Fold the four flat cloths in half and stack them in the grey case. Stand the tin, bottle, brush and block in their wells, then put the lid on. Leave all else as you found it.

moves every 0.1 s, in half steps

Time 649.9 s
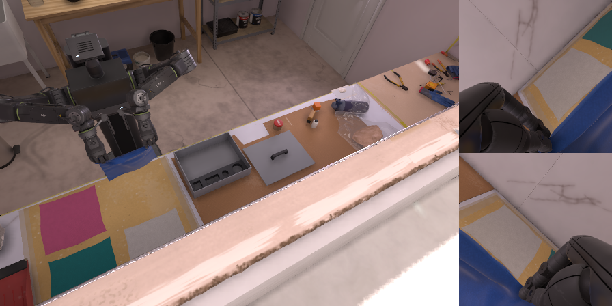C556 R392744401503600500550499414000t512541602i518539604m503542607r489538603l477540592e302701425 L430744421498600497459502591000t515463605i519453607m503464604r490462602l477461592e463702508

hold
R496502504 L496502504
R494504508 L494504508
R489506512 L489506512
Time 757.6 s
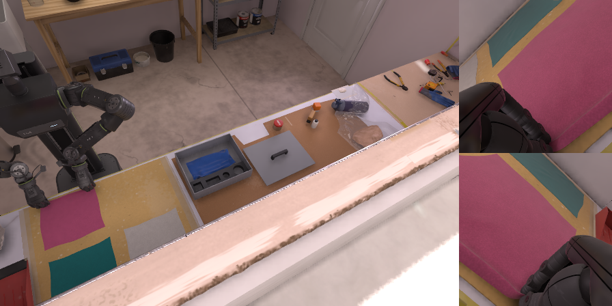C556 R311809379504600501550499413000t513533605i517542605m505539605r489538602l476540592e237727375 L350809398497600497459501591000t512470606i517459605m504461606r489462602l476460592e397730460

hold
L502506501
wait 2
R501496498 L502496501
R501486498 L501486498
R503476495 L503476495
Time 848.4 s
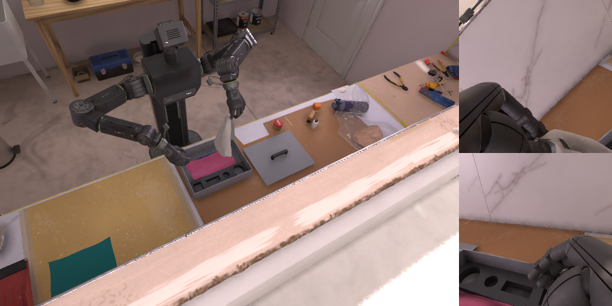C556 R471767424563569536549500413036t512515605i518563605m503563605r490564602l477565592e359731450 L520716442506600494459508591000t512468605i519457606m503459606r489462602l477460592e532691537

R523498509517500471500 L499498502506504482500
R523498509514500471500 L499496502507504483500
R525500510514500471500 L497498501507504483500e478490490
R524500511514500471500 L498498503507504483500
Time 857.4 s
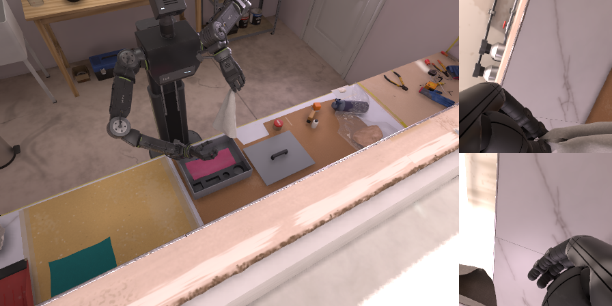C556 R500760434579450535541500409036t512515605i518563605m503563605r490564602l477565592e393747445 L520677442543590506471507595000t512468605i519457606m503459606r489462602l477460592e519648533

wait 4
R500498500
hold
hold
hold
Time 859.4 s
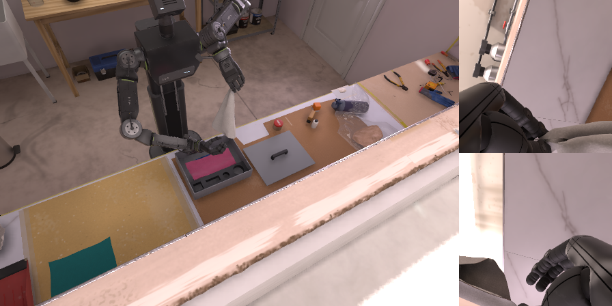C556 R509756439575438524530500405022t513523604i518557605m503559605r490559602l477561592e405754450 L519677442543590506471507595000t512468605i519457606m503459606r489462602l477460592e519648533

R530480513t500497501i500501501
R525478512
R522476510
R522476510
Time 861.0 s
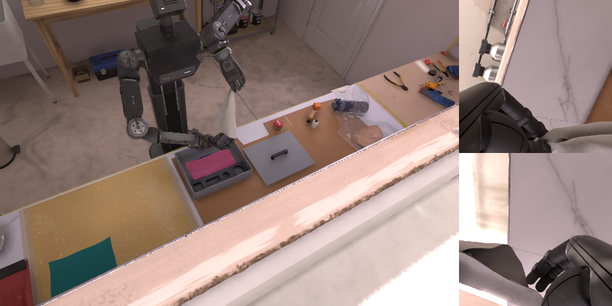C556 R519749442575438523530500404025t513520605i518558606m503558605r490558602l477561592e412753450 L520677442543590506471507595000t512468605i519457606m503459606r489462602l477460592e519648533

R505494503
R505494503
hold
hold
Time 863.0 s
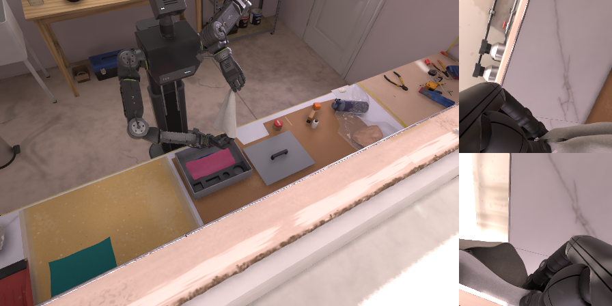C556 R520748442575438523530500404000t512532606i518542605m503542606r489539602l476541592e413753450 L520677442543590506471507595000t512468605i519457606m503459606r489462602l477460592e519648533

Rt501509499i500497499m500497500
Rt501510497i499497499m501498499
Rt502516495i499492497m501495497
Rt502517494m501494497
hold
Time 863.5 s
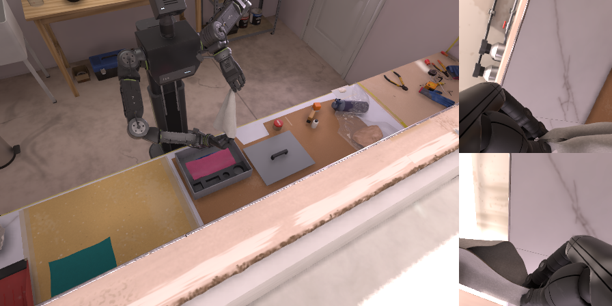C556 R520748442575438523530500404000t512535606i519542606m503541606r489538602l477540592e413753450 L520677442543590506471507595000t512468605i519457606m503459606r489462602l477460592e519648533

hold
hold
hold
hold
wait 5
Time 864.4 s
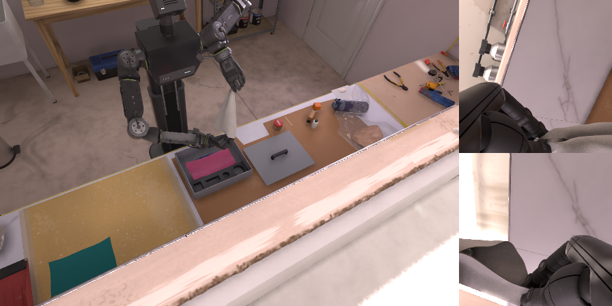C556 R520748442575438523530500404000t512535606i519542606m504541606r489538602l477540592e413753450 L520677442543590506471507595000t512468605i519457606m503459606r489462602l477460592e519648533

Re489532519
R500498504e480562542
Re478582561
Re483584573
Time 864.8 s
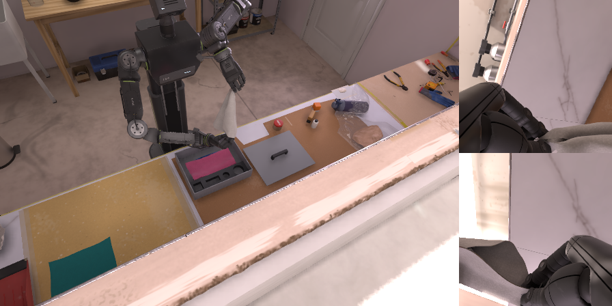C556 R520748442575438524530500405000t512535606i519542606m504541606r489538602l477540592e410760455 L520677442543590506471507595000t512468605i519457606m503459606r489462602l477460592e519648533

Re491580580
Re499574582
R497502498e507566583
Re513556581
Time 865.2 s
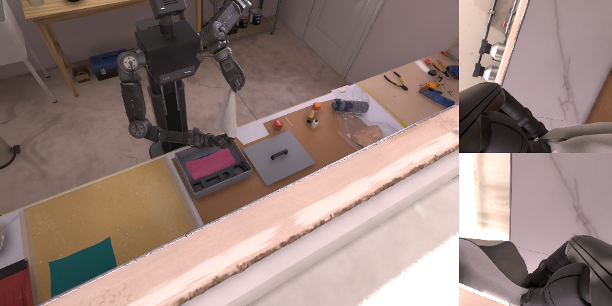C556 R520748442575438524530499405000t512535606i519542606m504541606r489538602l477540592e409773468 L520677442543590506471507595000t512468605i519457606m503459606r489462602l477460592e519648533

Re518546577
Re522538573
Re524530567
Re525524561
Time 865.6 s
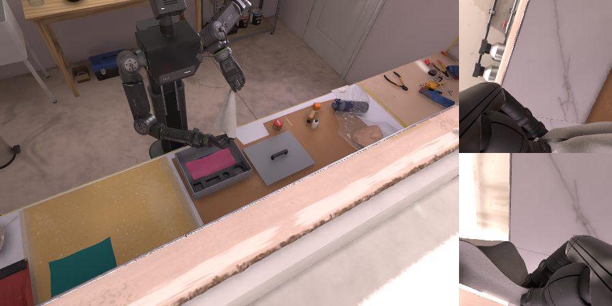C556 R520748442575438524530499405000t512535606i519542606m504541606r489538602l477540592e412780480 L520677442543590506471507595000t512468605i519457606m503459606r489462602l477460592e519648533

Re525518556
R497500501501500503500e522512545 L501500503499500502500
R496498500500500504500 L504500505498500503500
R492498498499500506500 L508502507499500506500
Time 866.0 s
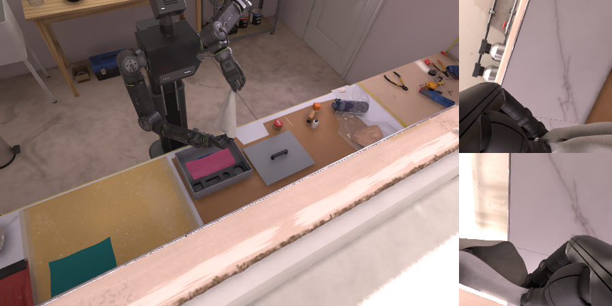C556 R520748442576439524530500405000t512536606i519542606m504541606r489538602l477540592e415782488 L520678442542591506471507595000t512468605i519457606m503459606r489462602l477460592e519648533

R487496495498500508500 L509506508498500508500
R482494492496500511500 L513508510498500511500
R478492490495498513500 L516510512497498512500
R475490488494498515500 L519512515498498515500
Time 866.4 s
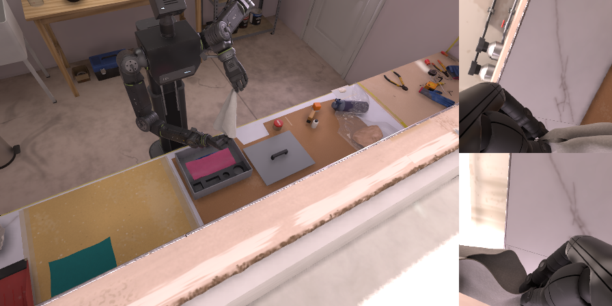C556 R517747440579444525530500405000t512536605i519542606m504541606r489538602l477540592e412782486 L522679443537593505470507595000t512468605i519457606m503459606r489462602l477460592e523649535

R473490487494498518500 L522514517497498517500
R470488485493498519500 L524516518496498519500
R467486485491498523500 L528518519494498522500
R463484483490496525500 L530520520495498525500
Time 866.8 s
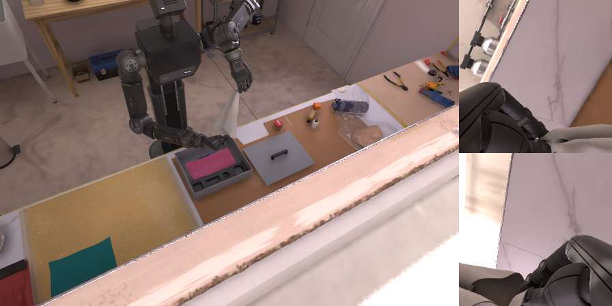C556 R514747438584452527531500405000t512536605i519543606m504541606r489538602l477540592e404781481 L525681445528596504468505595000t512468605i519457606m503459606r489462602l477460592e529651538

R460482481491496527500 L534522522494498527500
R459480479490496529500 L534526522495498529500e547524530
R461478480489496531500 L534528522494498531500
R463478481487496530500 L533530523494498531500
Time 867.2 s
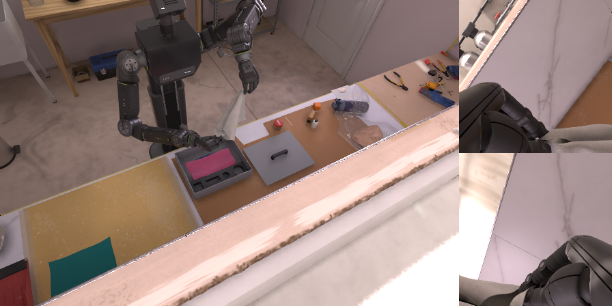C556 R507744434590470532533500406000t512536605i519543606m504541606r489538602l477540592e393775470 L531686449511599500467503594000t512468605i519457606m503459606r489462602l477460592e537655543

R464478482486496531500 L531530522494498531500
R466476483488496532500 L527532520492496530500
R470476485488496532500t501515495 L525534517492496530500
R471476486488496532500 L522534515492496530500
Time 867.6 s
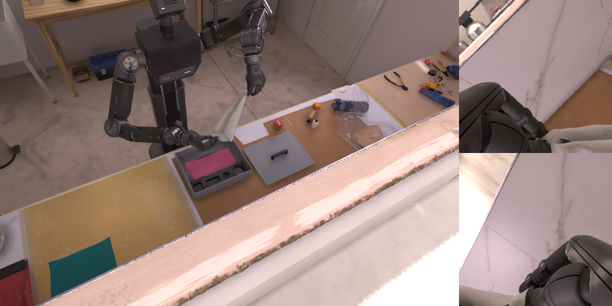C556 R502741432593486535535500406000t512536605i520543606m504541606r489538602l477540592e383763459 L535691451496600497465502594000t512468605i519457606m503459606r489462602l477460592e545660549

R475476488486496531500 L519534515492498530500
R478474490485496533500 L515536513492496530500
R478472490485496533500 L514536512491496532500
R480470491487496534500 L514538512489496531500
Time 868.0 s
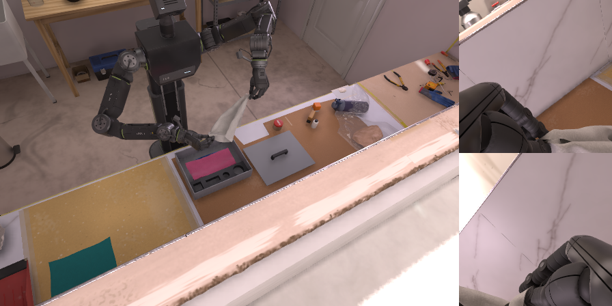C556 R498738429593508537537500407000t512536605i520543606m504541606r489538602l477540592e377748450 L538698453477597491463499593000t512468605i519457606m503459606r489462602l477460592e552667553

R480470491488498532500 L513538514489496531500e531538527
R482470492488498532500 L513540514487494530500
R482468492486496531500e488404472 L511540513487494530500
R483468493485496533500 L511542513488494528500
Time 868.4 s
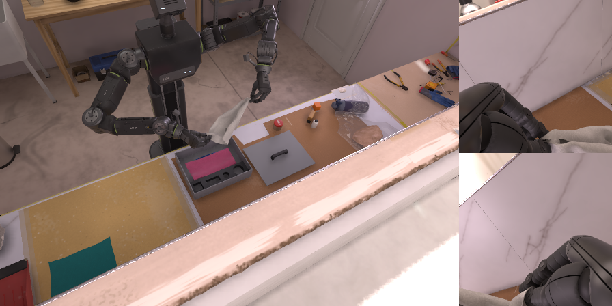C556 R496734428589525537538500408000t512536605i520543606m504541606r489538602l477540592e374733444 L540703454463592485461499592000t512468605i519457606m503458606r489462602l477460592e557674558

R483466493485496533500 L510544510486492529500
R485466494485496533500 L510544510486492529500
R487466495485496533500 L509544512486492529500
R490466497485494533500 L507544511486494529500
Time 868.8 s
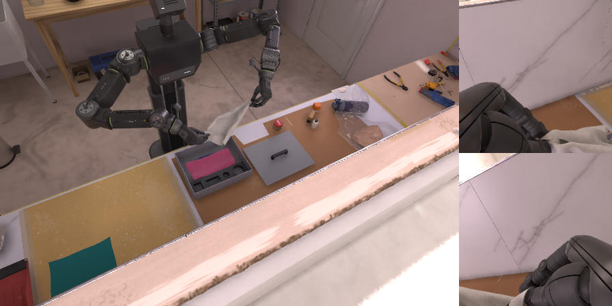C556 R493730426582544536540500408000t512536605i520543606m504541606r489538602l477540592e374721442 L541710456449583476457499590000t512468605i519457606m503458606r489462602l477460592e561682563

R492464498486494531500 L506546510484494528500
R494464499486496531500 L506546510484494528500
R494464499485496530500 L506546510484494528500
R496464500484496532500 L504546509484494528500
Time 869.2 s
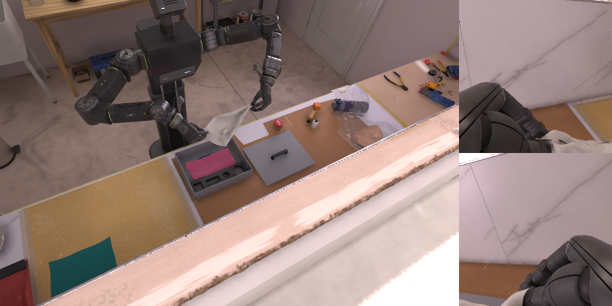C556 R492725425572561534542500409000t513536605i520543606m504541606r489538602l477540592e377713440 L542718457438571468454500589000t512468605i519457606m503459606r489462602l477460592e564690568

R497466501484496532500 L500546507486494529500
R499466502484496532500 L500546504484496528500
R502466504485496530500e538452494 L498548503484496528500
R504466505483496529500e541448496 L496548502484496528500
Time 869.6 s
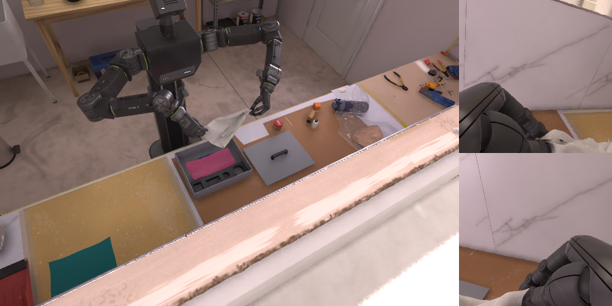C556 R491719425557577528544500410000t513536605i520543606m504541606r489538602l477540592e382706439 L542726457427555459451500587000t512468605i519457606m503459606r489462602l477460592e566699571

R506466506483496529500e544438500 L494546503484496528500
R508466507483496529500 L490546501484494528500
R509464508483496529500 L487546499484494528500
R511464509483496529500e551436508 L483548497484496528500
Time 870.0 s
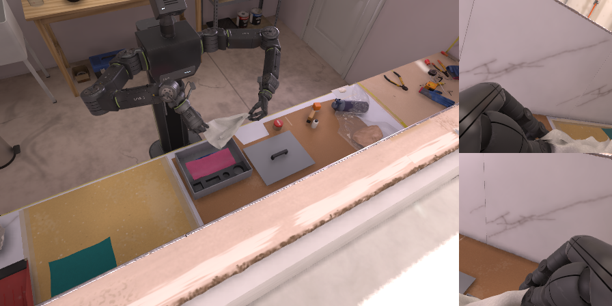C556 R492714425542588522547499412000t513537605i520543606m504541606r489538602l477540592e389696439 L541733457421539453449500586000t512468605i519457606m503459606r489462602l477460592e567708572

R513466510482496531500e550430513 L481548496484496528500
R515466511482496531500e551422520 L481548493482496527500
R515466513483496529500e551424523 L479548492482494527500e487612499
R515468513484496528500e551428527 L476548493483494525500e479616497
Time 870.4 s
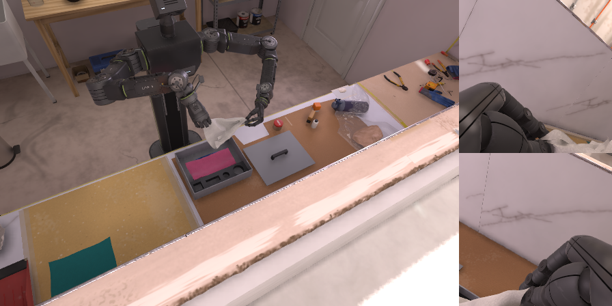C556 R494709426526596514549499413000t513537605i520543606m504541606r489538602l477540592e397684441 L537741455417522449448500585000t512468605i519457606m503459606r489462602l477460592e566723571

R516468512485496526500e549432531 L476546493486494524500e471616497
R515470511486496524500e548438533 L477542491487496523500e466610494
R515472511487496523500e546446532 L477538491487496523500e462602494
R513476510486498520500e543456530 L479534492486496520500
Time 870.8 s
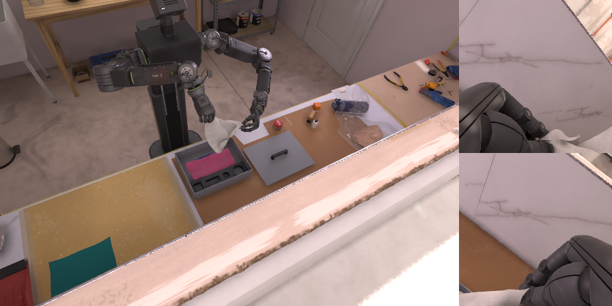C556 R497705428511599507551500414000t513537605i520543606m504541606r489538602l477540592e404674447 L534747454416507446446500584000t512468605i519458606m503459606r489462602l477460592e561741571

R513478510487498518500e540462528 L481530493488496516500
R510480510489498515500e536468525 L482528494489498515500
R510482510492498514500e533472523 L482524494492498514500
R508486507493498512500e528476523 L484520495493498512500e463556492
